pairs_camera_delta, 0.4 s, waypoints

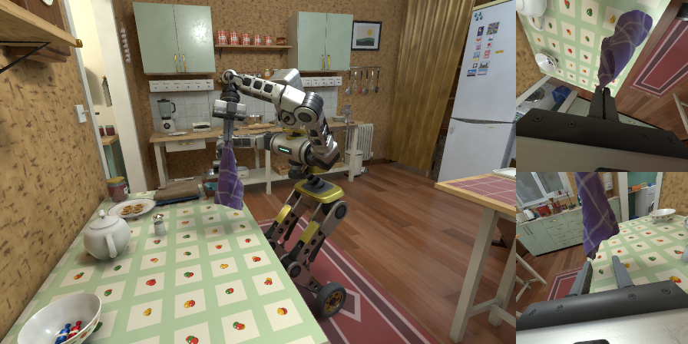R -135 21 1082, 21 49 -85, -98 10 -19, 36. L -104 -116 844, -4 99 -11, 94 8 33, 2. Base. Camera 1268, -4 -95 -31

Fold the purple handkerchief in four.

R: rotation rx=+0.0 ry=+0.0 rz=+0.0 | L: position x=+0 y=+0 z=+0 rotation rx=+0.0 ry=+0.0 rz=+0.0 grip=-1 | base forward=+0 left=+0 turn_left=+0.0
